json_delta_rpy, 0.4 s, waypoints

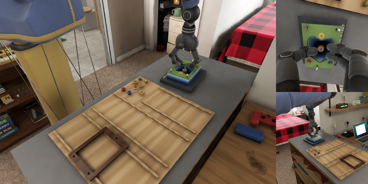R 811 108 947, 1 1 -100, -98 19 0, 23, tips 0 -24 158, 15 22 160, -15 22 160. Camera 953 -728 1438, -35 69 -63, 91 42 -4

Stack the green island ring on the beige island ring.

{"arm": {"position": {"x": -70.1, "y": -32.8, "z": 21.1}, "rotation": {"roll": -0.3, "pitch": 0.1, "yaw": 6.1}, "grip": 0.14, "thumb": {"thumb_x": 0.0, "thumb_y": -0.2, "thumb_z": 0.0}, "index": {"index_x": 0.0, "index_y": -2.0, "index_z": -0.1}, "middle": {"middle_x": 0.0, "middle_y": -1.9, "middle_z": -0.1}}}
